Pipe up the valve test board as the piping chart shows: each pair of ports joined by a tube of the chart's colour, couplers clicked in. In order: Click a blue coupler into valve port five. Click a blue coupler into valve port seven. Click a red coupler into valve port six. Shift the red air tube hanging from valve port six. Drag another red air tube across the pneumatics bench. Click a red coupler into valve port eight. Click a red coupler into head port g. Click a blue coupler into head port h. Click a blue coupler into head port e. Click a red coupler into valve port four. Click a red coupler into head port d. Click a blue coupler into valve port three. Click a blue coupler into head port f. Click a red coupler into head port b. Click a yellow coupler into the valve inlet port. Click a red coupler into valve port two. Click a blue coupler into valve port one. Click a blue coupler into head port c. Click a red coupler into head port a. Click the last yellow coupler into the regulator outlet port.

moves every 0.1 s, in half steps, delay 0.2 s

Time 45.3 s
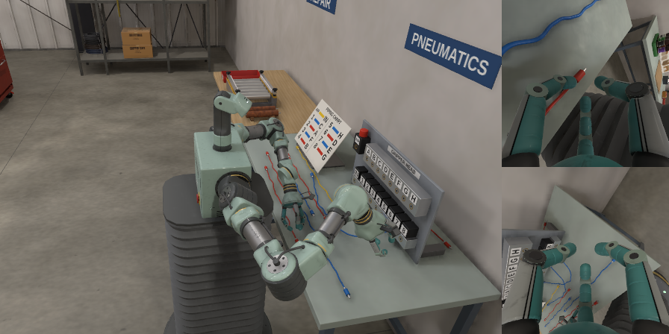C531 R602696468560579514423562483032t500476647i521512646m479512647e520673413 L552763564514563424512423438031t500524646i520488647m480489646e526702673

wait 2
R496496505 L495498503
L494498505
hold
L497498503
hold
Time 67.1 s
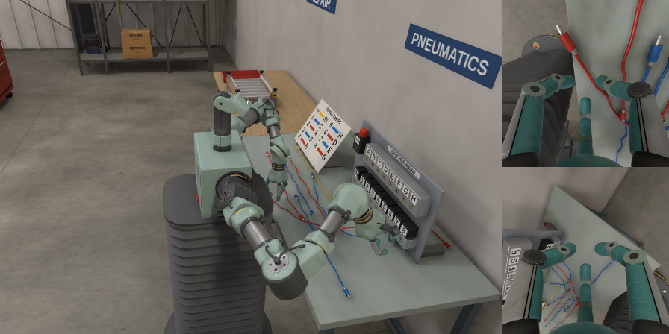C531 R603696469560579514423561483032t500476647i521512646m479512647e521672414 L534763621500600500577500564036t500526646i523487646m478487647e514680684

L498514499
L500530500
L500546500
L499552502498500499500
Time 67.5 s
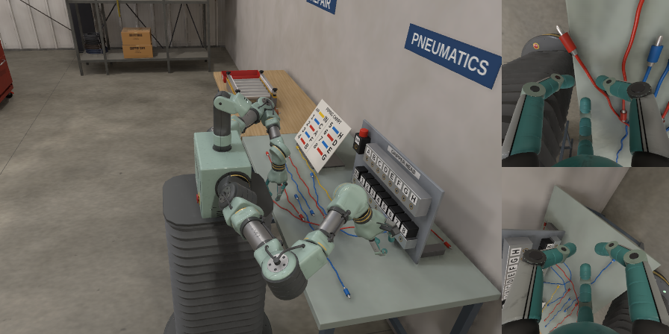C531 R602696469560579514423562483032t500476647i521512646m479512647e521672414 L534765621500600500577500564036t500526646i523487646m478487647e514681683

L498548501
L498540501t500501500m501500500
L498526501t500497499i496503498m505503498
L498516501t500498500i498502500m503501500
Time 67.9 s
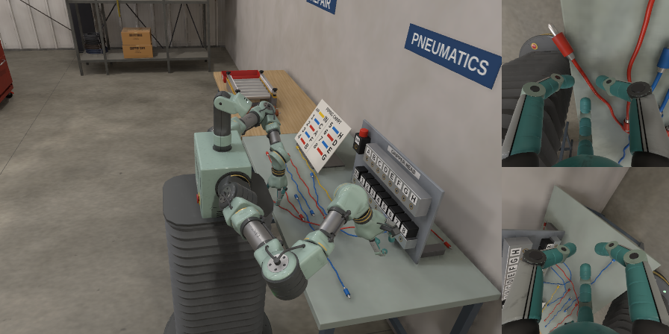C531 R602696469560579514423561483032t500476647i521512646m479512647e521672414 L534773621500600500577500564036t500526646i523487646m478487647e515687683

Lt500498500i497502499m503502499
L498504501t500494498i491505497m509505496
Lt500488495i484509492m516509492
Lt500486495i484509492m516509492
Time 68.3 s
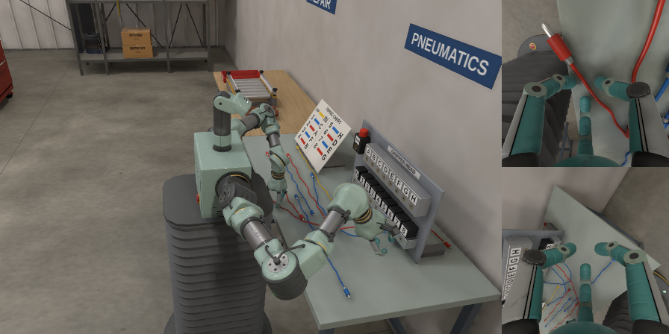C531 R602696469560579514423562483032t500476647i521512646m479512647e521672414 L534774621500600500577500564029t500524646i520489645m481489646e515688683

hold
L498498499t500494498i494504498m506504498
Lt500493498i495504499m506504498
Li494504498m507504497
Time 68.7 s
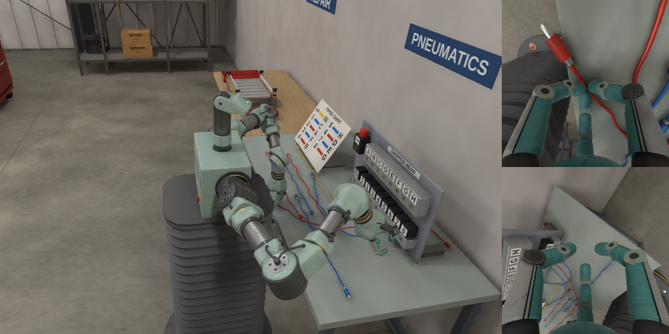C531 R602696469560579514423561483032t500476647i521512646m479512647e521672414 L534775621500600500577500564002t500513642i506496639m494496640e515688683

L498496499t500492497i493504497m508505496
L498492501t500491496m509505495
L498486501i492505496
L498478501t500490495i492505495m509506494
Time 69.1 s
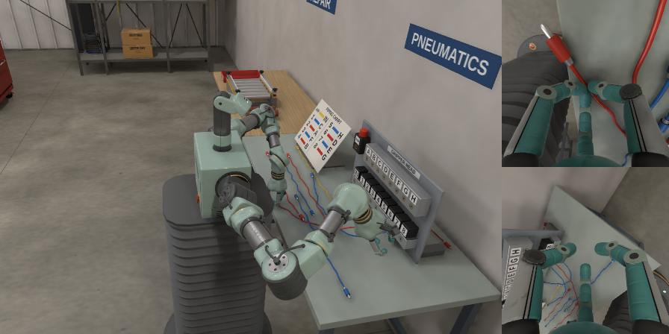C531 R602696469560579514423562483032t500476647i521512646m479512647e521672414 L534775621500600500577500564001t500513644i505497641m495497641e515688683

L498478501m510506494
hold
Li491505495
hold
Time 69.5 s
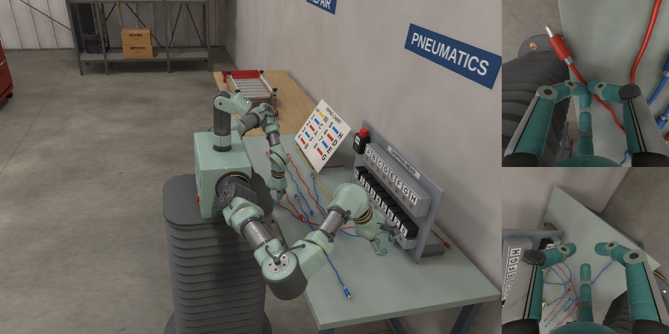C531 R602696469560579514423561483032t500476647i521512646m479512647e521672414 L534772621500600500577500564001t500512644i505497641m494497642e515686683

Lt500490495
hold
L498496499
L498494499t500496498i497502498m504502498
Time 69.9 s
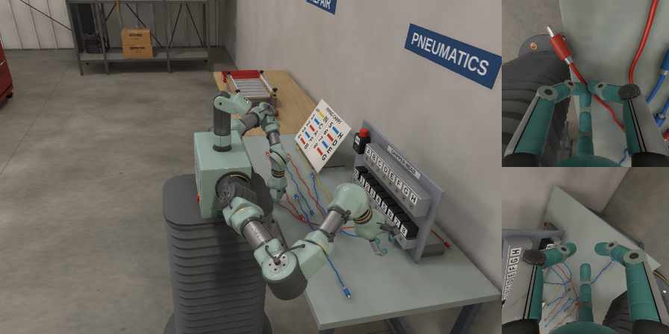C531 R602696469560579514423562483032t500476647i521512646m479512647e521672414 L534772621500600500577500564001t500512644i505497642m494497642e515686683

L498488501t500507501i509495503m491495502e502488499
L491480508t500515502i518490504m482490504e492480506
L483474516500502500500t500515503i517490504m483490504
L470478529500504500500
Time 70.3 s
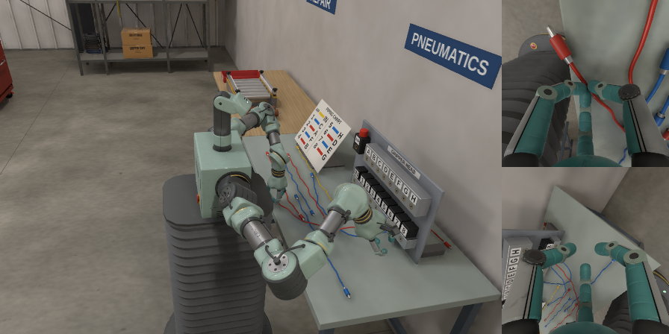C531 R602696469560579514423561483032t500476647i521512646m479512647e521673414 L534771621500600500577500564009t500516644i510495643m491495643e515685683

L461488538500506500500
L455496547500506500500t500501500
L454502549500506500500
L457514546500506500500
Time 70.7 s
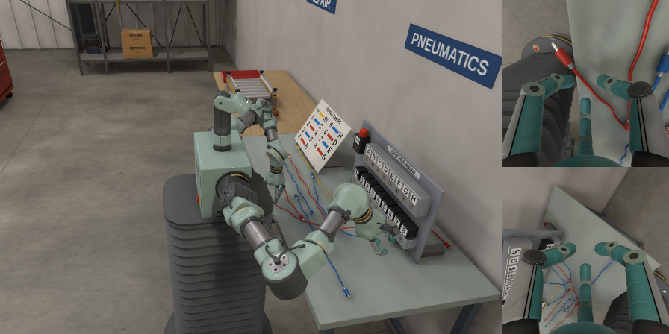C531 R602696469560579514423562483032t500476647i521512646m479512647e521672413 L530768625500600500578500562039t500528647i524486646m476487647e507683688

L464524537
L475532526e463526512
L485532514t500499500i499500500m501500500e480532504
L494526505t500495498i495503498m505503498
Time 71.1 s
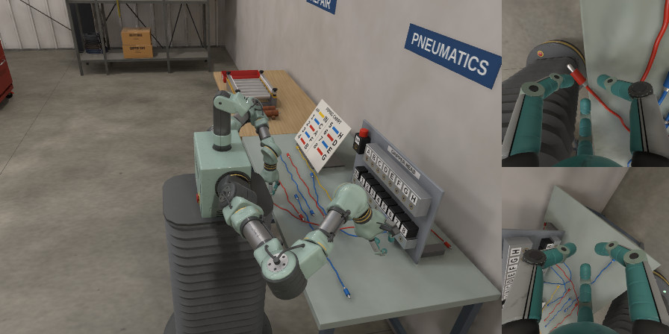C531 R602696469560579514423562483032t500476647i521512646m479512647e521672413 L524770632500600499580500560039t500528647i524486646m476486647e497684692

L498516501t500497500i498501500m503501500
L498508499t500497499i496502499m504502499
Lt500493498i492505497m509506497
Lt500489496i486508494m514509493
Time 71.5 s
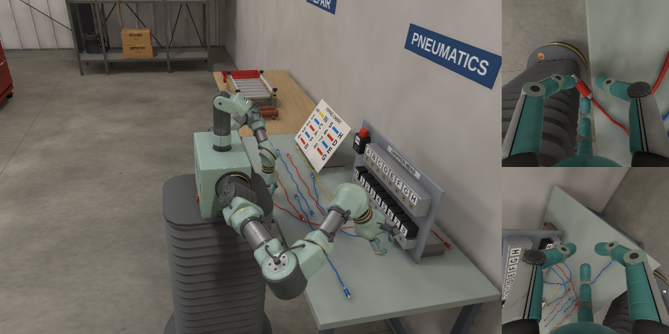C531 R602696469560579514423561483032t500476647i521512646m479512647e521672414 L523774633500600500580500560033t500524646i521488646m479487646e496688692

Lt500491497i490506495m511508495
Lt500507503i506496503m493498503
Lt500505504i506497505m491497504
Lt500503504i503498505
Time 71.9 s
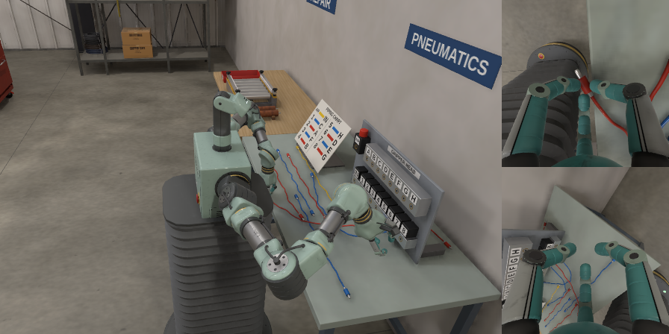C531 R602696469560579514423562483032t500476647i521512646m479512647e521672414 L522775633500600500580500560011t500515643i511494641m489492642e496688692

Lt500501503i498501501
Lt500499502i495502500
Lt500498501i495503499
Lt500498501i495503500
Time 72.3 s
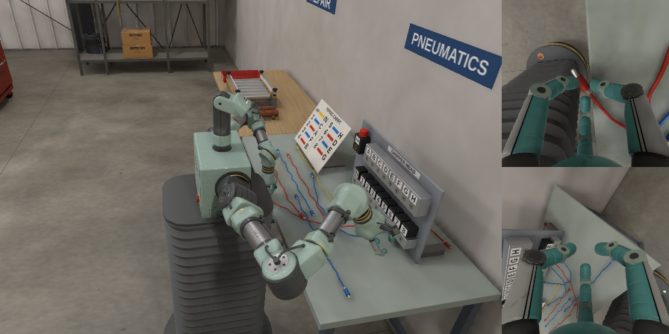C531 R602696469560579514423562483032t500476647i521512646m479512647e521672414 L523774633500600500580500560022t500516645i516491647m480488646e496688692

Lt500497501i496503500
Lt500497501i496503500
Lt500496501i495503500
Lt500496500i495503499
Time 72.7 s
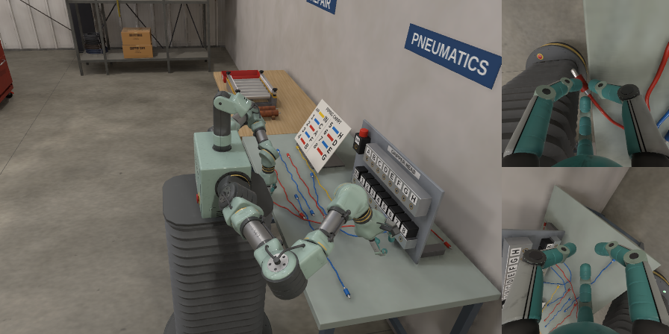C531 R602696469560579514423561483032t500476647i521512646m479512647e521672414 L523774633501600500580499560016t500513646i511494647m480488646e496688692

Lt500495500i495503499
Lt500495500i495503500
L494506500t500495500i495502500
Lt500494499i494503499
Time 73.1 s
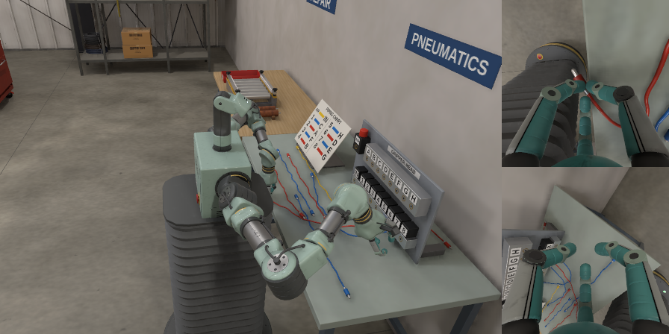C531 R602696469560579514423562483032t500476647i521512646m479512647e521672414 L523774633501600500580499560010t500509647i506496647m480488646e496687692

Lt500494499
Lt500493499i495504498
Lt500493499
Lt500494497i492507495m505503499
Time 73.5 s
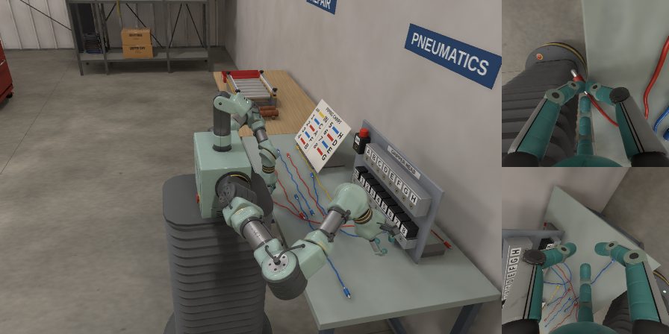C531 R602696469560579514423562483032t500476647i521512646m479512647e521672414 L524774633501600500580499560008t500507648i505495649m480488646e496687692

Lt500489493i485511490m511507495
L490504497t500485490i479514485m516510492
L492498500t500488493i483513488m510506495
L496486501t500493497i491511493m499499501
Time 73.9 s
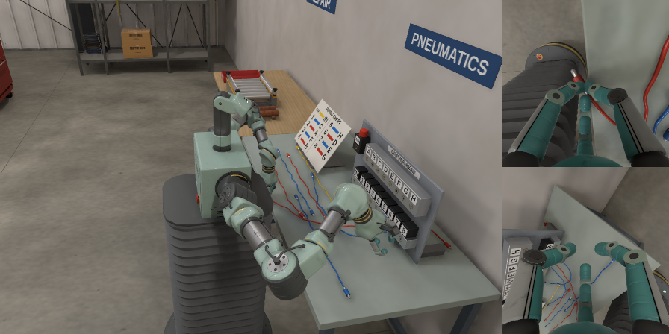C531 R602696469560579514423562483032t500476647i521512646m479512647e521672414 L523774633501600500580499560002t500504647i503494648m486492644e496688692

L498476501
Li490511493m499499501
L498486499t500496498i497507496m497498502
L498494499i497506496
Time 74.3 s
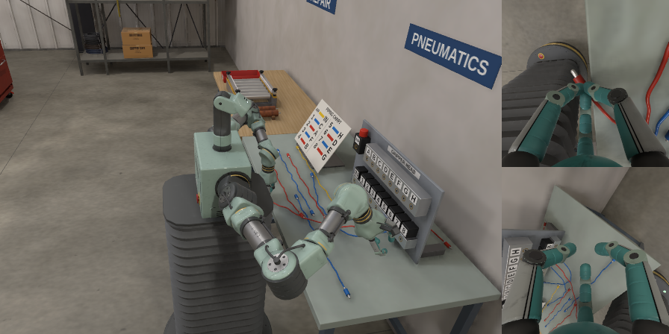C531 R602696469560579514423562483032t500476647i521512646m479512647e521672414 L523772633500600500580500560000t500505647i502494648m488494643e495687692

Lt500497497
Li496506496
hold
Lt500497498i496505497
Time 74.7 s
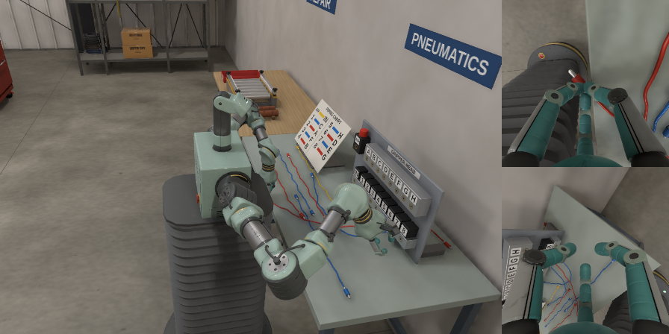C531 R602696469560579514423562483032t500476647i521512646m479512647e521672414 L523772633500600500580500560003t500506646i503494647m486492645e495686692

Li497505497
L500498500
Lt500501500i501502500m501500502
hold
Lm502501501
Lt500499500m504503500
Lm505503500
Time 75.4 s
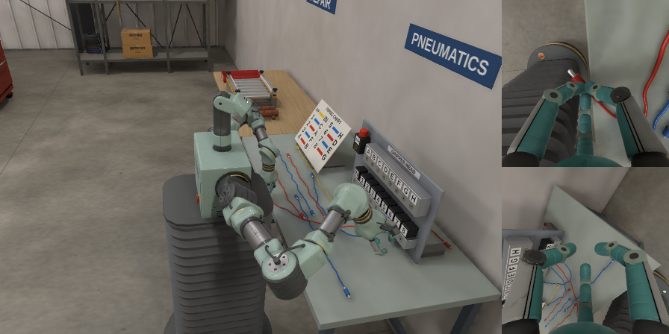C531 R602696469560579514423561483032t500476647i521512646m479512647e521672414 L523772633500600500580500560005t500508647i505494648m486492647e495686692

Lt500500499m505503500
L501492496t500511499i510496499m497498500
L508478486500496500500t500517500i517492499m488493500
L519472470500490500500t500516500
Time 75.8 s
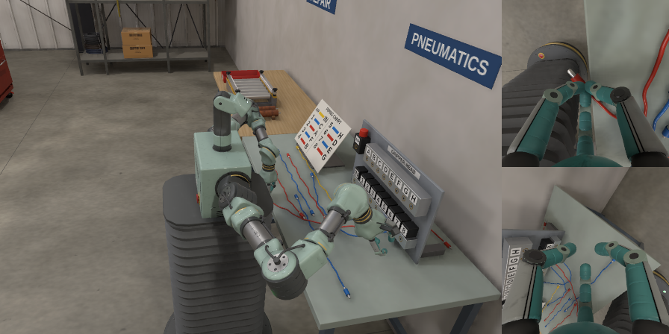C531 R602696469560579514423561483032t500476647i521512646m479512647e521672414 L523772633500600500580500560002t500508647i505495648m491495647e495686692

L533476453500484500500t500508500m492495500
L543486440500480500500i504498500
L549494435500478500500e597504454
L546496439500478500500i500501500e589504454
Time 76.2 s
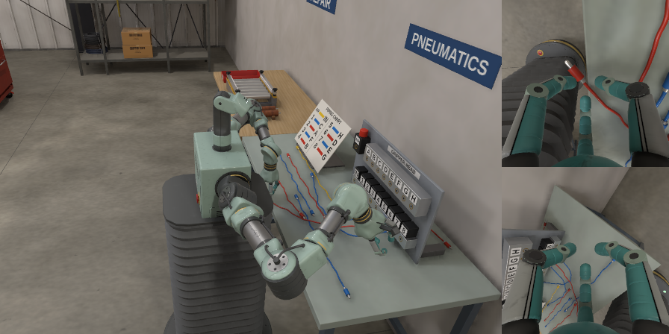C531 R602696469560579514423562483032t500476647i521512646m479512647e521672414 L526768628500600500577500564033t500525646i521487647m479488647e504686689

L536496448500482500500e571508459
L526496462500486500500e548508473
hold
hold
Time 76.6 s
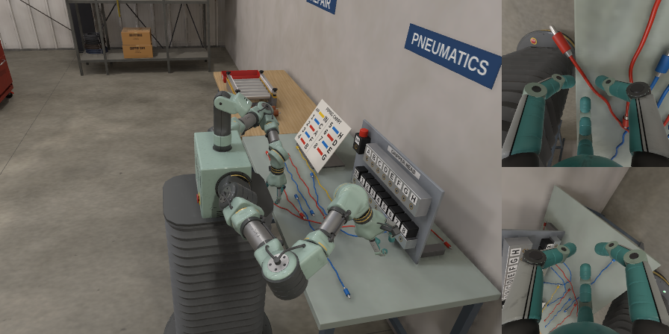C531 R603696469560579514423561483032t500476647i521512646m479512647e521672414 L534768619500600500569500572034t500525646i521488647m479488647e516687682

hold
hold
L499514502
L499530502501502498500
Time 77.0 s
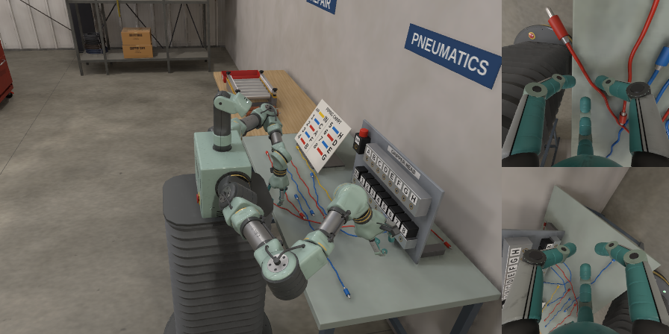C531 R602696469560579514423562483032t500476647i521512646m479512647e521672413 L535768617500600500567500574034t500525646i521488647m479488647e518687681

L498540501
L498538501
hold
L498512501
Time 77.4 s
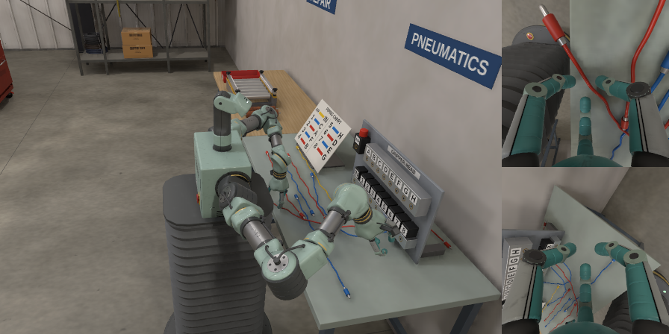C531 R602696469560579514423561483032t500476647i521512646m479512647e521672413 L535773617500600500568500573034t500525646i521488647m479488647e518691681

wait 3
Li500499500
hold
L497500503t500498500i498500500m501500500
Lt500497499i495502498m504502498
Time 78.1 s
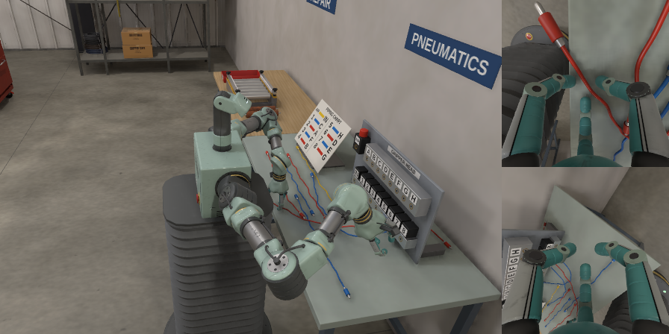C531 R602696469560579514423561483032t500476647i521512646m479512647e521672414 L535774617500600500568500573033t500525646i522488646m479488646e518692681

Lt500494498i491505497m509505497
L498498501t500494498
Lt500498499i497502499m504502499
L498498499t500497499i497502499m503502499
Lt500501502i502499503m498499503
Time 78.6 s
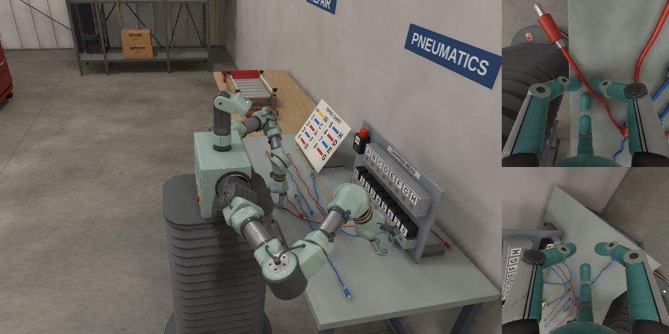C531 R602696469560579514423561483032t500476647i521512646m479512647e521672414 L535774617500600500568500573017t500519644i514492644m487492644e518692681

Lt500500502i501499503m499500503
L498500501t500499502i500500502m500500502
Lt500497501i497501501m503502501
Lt500496500i496502500m504502500
Lt500495500i496502500m504502500
L498500501t500495500i496502500m504502500
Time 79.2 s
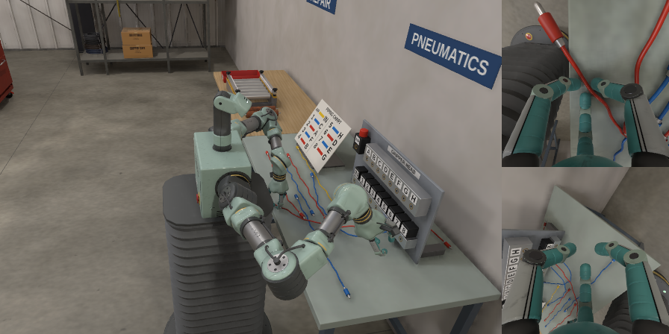C531 R602696469560579514423562483032t500476647i521512646m479512647e521672413 L535774617501600500568499573015t500517647i513493647m488493647e518692681

Lt500495500i496502500m504502500
Lt500495500i496502500m504503500
Lt500495500i496503500m504503500
Lt500494499i495503499m505503499
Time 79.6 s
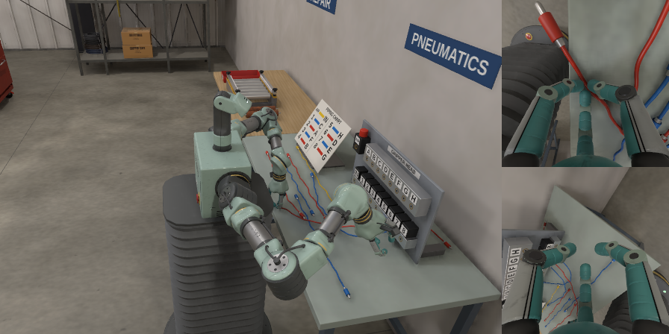C531 R602696469560579514423561483032t500476647i521512646m479512647e521672414 L535774617501600500568499573006t500512647i509494647m492495647e518691681

Lt500492499i494504499m506504499
L497502503t500497499i493504499m505503499
L497502503t500497498i493505498m503502498
L497502503t500493497i494504497m506504497
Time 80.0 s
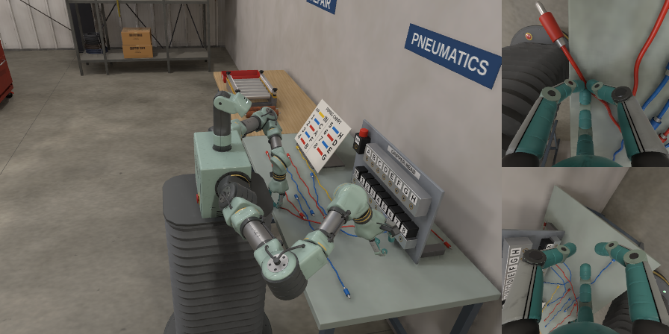C531 R602696469560579514423562483032t500476647i521512646m479512647e521672414 L535774617501600500568499573003t500510649i508495649m492495649e518691681

Lt500489495i491506494m511506494
L499500502t500487494i489507492m513507492
hold
L498500501t500489495
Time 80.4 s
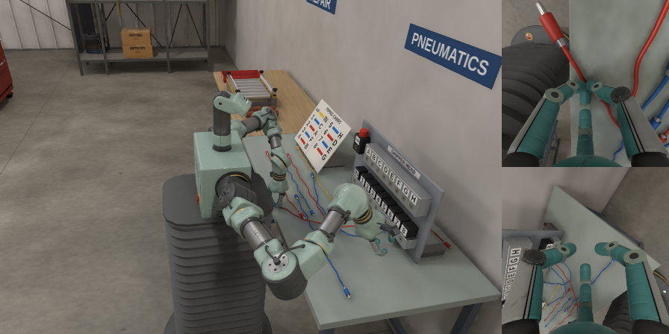C531 R602696469560579514423562483032t500476647i521512646m479512647e521672414 L535774617501600500568499573000t500509648i505496648m493496649e518691681

hold
hold
hold
L498488501t500491496i493506495m510506494
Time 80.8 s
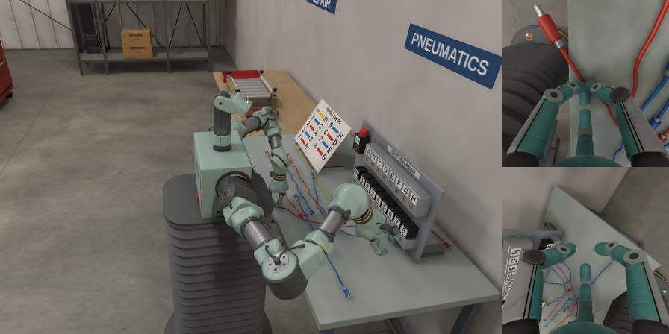C531 R602696469560579514423562483032t500476647i521512646m479512647e521672414 L535774617501600500568499573000t500508648i504495647m494496648e518691681

L498476501t500499497i501502497m502502496
L498460501t500508498i509497499m493497498
L498452501t500511499i512495500m490495499
L498460501t500510500i511494501m490494500
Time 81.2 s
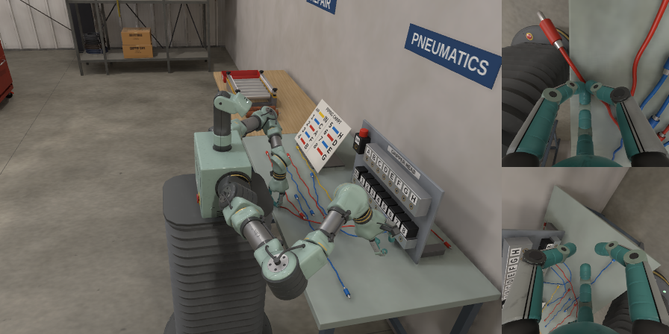C531 R602696469560579514423561483032t500476647i521512646m479512647e521672414 L535771617500600500568500573003t500510647i507496646m492495646e518690681

Li506496501m494497501
Lt500501500i502499500
hold
hold
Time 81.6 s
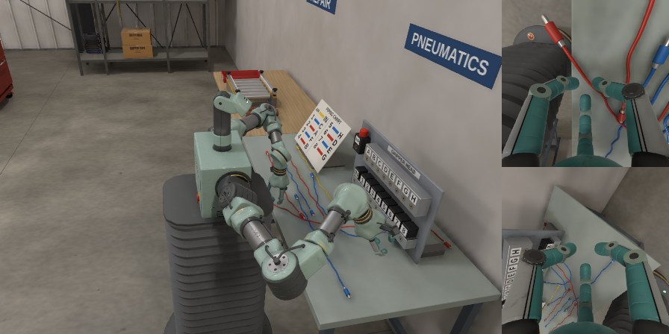C531 R602696469560579514423562483032t500476647i521512646m479512647e521672413 L535766617501600500568499573023t500520647i517490647m483490647e517687682

Li501500500
Lt500509503i508495503m493495503
Lt500529506i525485506m475485506
Lt500546504i539477503m460477503
Lt500547498i544475497m457475497
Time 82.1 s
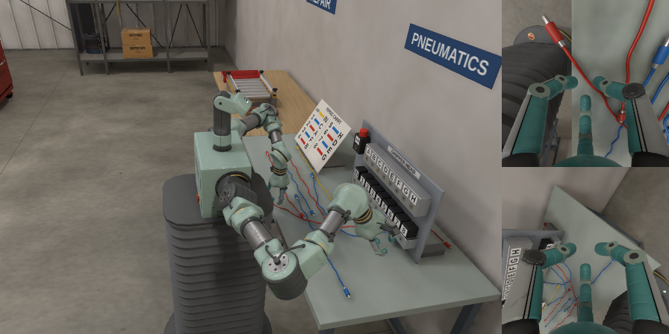C531 R602696469560579514423561483032t500476647i521512646m479512647e521672413 L535766617500600500568500573060t500539652i532481652m468481652e517687682

Lt500533494i532482494m469482494
Lt500518495i517490495
hold
hold
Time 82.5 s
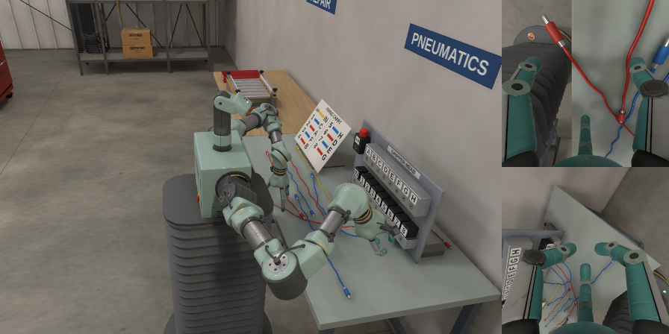C531 R602696469560579514423561483032t500476647i521512646m479512647e521672413 L535766617500600500568500573142t500581647i570460647m431460648e517687682

L498506501t500495500i497502500m502502500
L498512501499498502500t500487500i490506500m510506500
L498512501i490506500
L498508501t500491499i491505499m508504499
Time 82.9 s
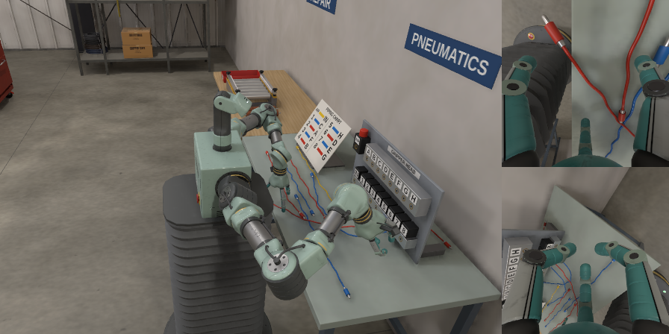C531 R602696469560579514423562483032t500476647i521512646m479512647e521672413 L535768617500600500568500574130t500573647i563463647m437464648e517687682

Lt500494499i491505499m508504499
Lt500495500i491505500m509505500
Lt500494500i490506500m509506500
Lt500493500i489506500m510506500
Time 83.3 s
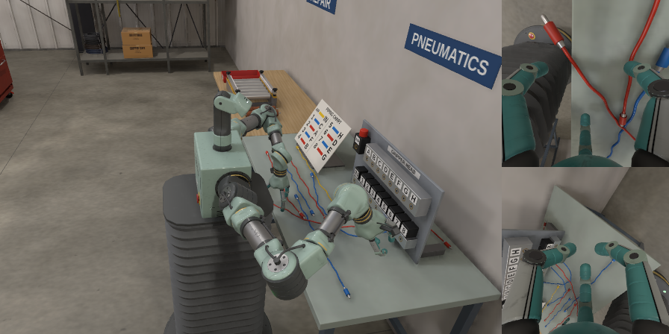C531 R602696469560579514423561483032t500476647i521512646m479512647e521672414 L535768617499600500567500574111t500565647i553469646m446468647e517688682

Lt500492500i490506500m509505500
Lt500492500i490506498m510505500
Lt500492500i490506494m510506496
Lt500492500i490506491m510506493
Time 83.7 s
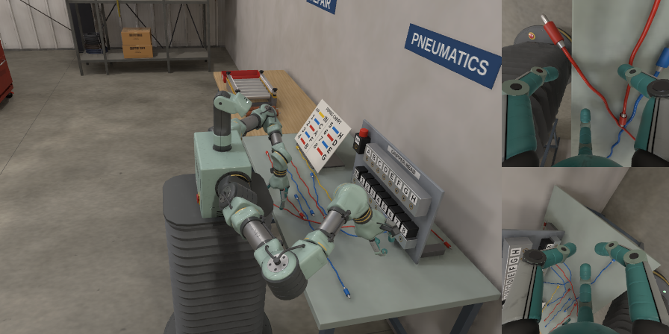C531 R602696469560579514423562483032t500476647i521512646m479512647e521672413 L535768617499600500567500574086t500556647i541476646m457475647e517688682

Lt500492500i489507488m511506488
Lt500489495i490506492m510506490
Lt500488491i491505495m510506493
Lt500488489i498501499m508505497
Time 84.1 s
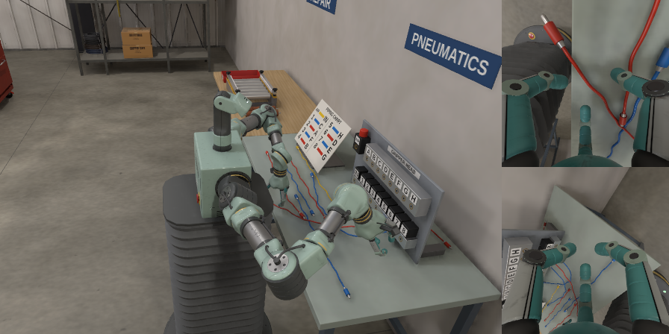C531 R602696469560579514423562483032t500476647i521512646m479512647e521672413 L535768617499600500567500574056t500545646i527485634m471483636e517688682

Lt500488491i496502500m503502499
Lt500491495m503501500
Lt500493498
Lt500495499
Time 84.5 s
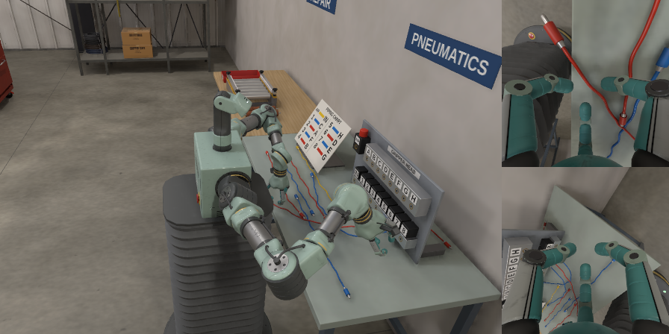C531 R602696469560579514423562483032t500476647i521512646m479512647e521672413 L535768617500600500567500574036t500528633i521488633m478487633e517688682

Lt500505502i497502498m503502498
Lt500503500i500500499m500501500
L498502501t500495499i499501500m501501500
L496514499498498499500t500493497i498501499m502501499
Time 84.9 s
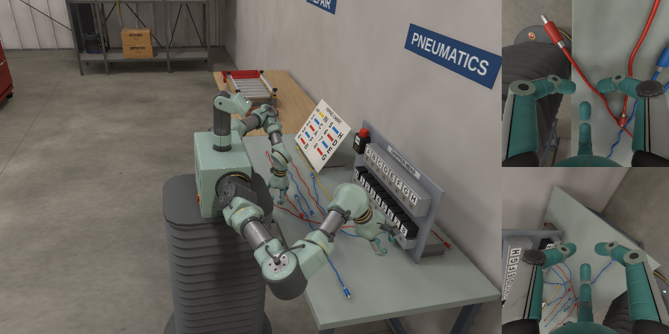C531 R602696469560579514423562483032t500476647i521512646m479512647e521672413 L535768617499600500567500574034t500529634i519489632m480489632e517688682

L494526498498494499500t500497499i500500501m501500500
L493538496501492498500t500500499i499500500m501501500
L495542496501492498500t500498499i497502498m503502498
L495538496t500500501i499500500m500501500
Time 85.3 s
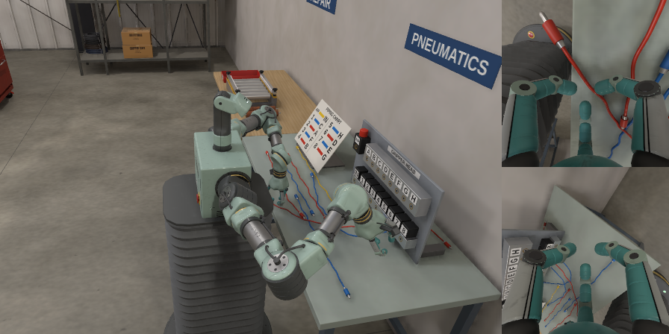C531 R602696469560579514423562483032t500476647i521512646m479512647e521672413 L535772617500600499566501575029t500523632i519489632m481489632e517691681

L496530499t500498500i497501499m502501499
Lt500499501i501499501m499499501
L498508501m499499501
Li502499501
